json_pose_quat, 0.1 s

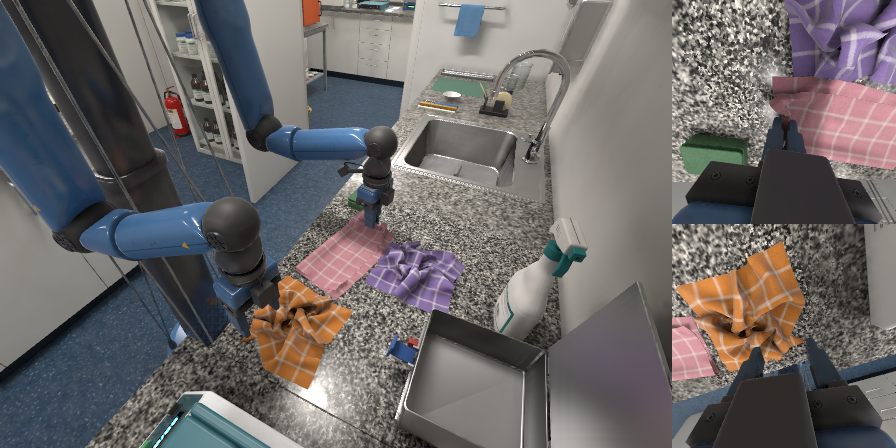R 365 -192 77, 0 0 -100, -27 -96 0, 61. L 470 185 40, 0 -1 -100, -27 -96 1, 9. Base. Camera 614 -431 580, -28 70 -66, 93 38 1
{"right": {"position": [0.365, -0.192, 0.077], "rotation": [0.000, -0.991, 0.135, 0.001], "gripper": 0.061}, "left": {"position": [0.470, 0.185, 0.040], "rotation": [0.005, 0.991, -0.135, 0.001], "gripper": 0.009}, "base": [0.000, 0.000, 0.000]}

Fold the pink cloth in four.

{"right": {"position": [0.364, -0.194, 0.077], "rotation": [-0.001, -0.991, 0.134, 0.001]}, "left": {"position": [0.469, 0.183, 0.046], "rotation": [-0.001, 0.991, -0.136, 0.002], "gripper": 0.000}}
